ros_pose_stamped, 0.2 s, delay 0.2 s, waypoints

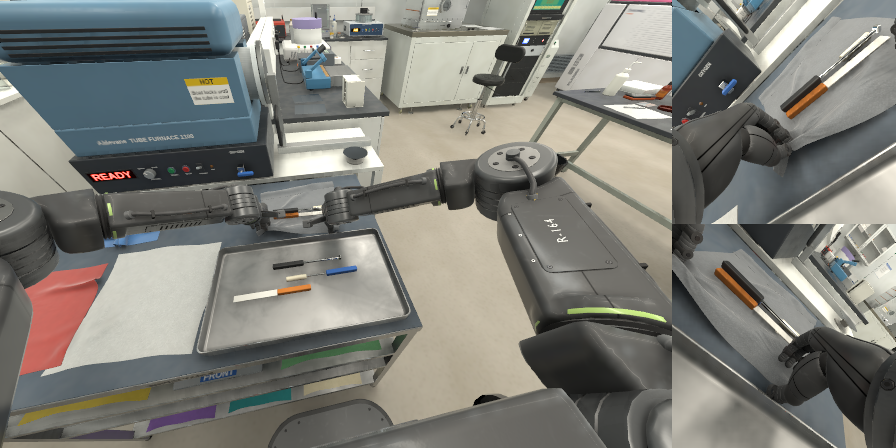R 591 -83 13, 6 0 -100, 100 0 6, 34, tips 12 16 104, 18 64 105, 3 63 105, -11 64 102, -23 66 91. L 610 101 24, 0 0 -100, -100 1 0, 0, tips 12 -41 102, 18 -49 106, 3 -47 106, -11 -40 102, -23 -42 92. Base. Camera 132 -15 507, 68 -13 -72, -19 -98 0
right_pose: {position: {x: 0.5911, y: -0.0828, z: 0.0131}, orientation: {x: 0.707, y: 0.707, z: 0.021, w: 0.021}}
right_gripper: {position: 0.0345}
right_thumb: {thumb_x: 0.0122, thumb_y: 0.0164, thumb_z: 0.1040}
right_index: {index_x: 0.0177, index_y: 0.0638, index_z: 0.1052}
right_middle: {middle_x: 0.0031, middle_y: 0.0633, middle_z: 0.1054}
right_ring: {ring_x: -0.0108, ring_y: 0.0637, ring_z: 0.1024}
right_little: {little_x: -0.0233, little_y: 0.0659, little_z: 0.0914}
left_pose: {position: {x: 0.6099, y: 0.1007, z: 0.0239}, orientation: {x: 0.705, y: -0.709, z: 0.003, w: 0.001}}
left_gripper: {position: 0.0000}
left_thumb: {thumb_x: 0.0120, thumb_y: -0.0409, thumb_z: 0.1017}
left_index: {index_x: 0.0183, index_y: -0.0489, index_z: 0.1064}
left_middle: {middle_x: 0.0028, middle_y: -0.0468, middle_z: 0.1059}
left_ring: {ring_x: -0.0108, ring_y: -0.0401, ring_z: 0.1025}
left_little: {little_x: -0.0232, little_y: -0.0418, little_z: 0.0921}
base: {forward: 0.0000, left: 0.0000, turn_left: 0.000}

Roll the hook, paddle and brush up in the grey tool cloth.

right_pose: {position: {x: 0.5908, y: -0.0835, z: 0.0068}, orientation: {x: 0.707, y: 0.707, z: 0.019, w: 0.022}}
right_gripper: {position: 0.0330}
right_thumb: {thumb_x: 0.0134, thumb_y: 0.0179, thumb_z: 0.1039}
right_index: {index_x: 0.0177, index_y: 0.0617, index_z: 0.1052}
right_middle: {middle_x: 0.0031, middle_y: 0.0623, middle_z: 0.1054}
right_ring: {ring_x: -0.0108, ring_y: 0.0627, ring_z: 0.1024}
right_little: {little_x: -0.0233, little_y: 0.0649, little_z: 0.0914}
left_pose: {position: {x: 0.6103, y: 0.1004, z: 0.0233}, orientation: {x: 0.705, y: -0.709, z: 0.002, w: 0.001}}
left_thumb: {thumb_x: 0.0132, thumb_y: -0.0425, thumb_z: 0.1014}
left_index: {index_x: 0.0173, index_y: -0.0406, index_z: 0.1034}
left_middle: {middle_x: 0.0033, middle_y: -0.0427, middle_z: 0.1038}
left_ring: {ring_x: -0.0107, ring_y: -0.0408, ring_z: 0.1024}
left_little: {little_x: -0.0233, little_y: -0.0426, little_z: 0.0921}
base: {forward: 0.0000, left: 0.0005, turn_left: 0.000}
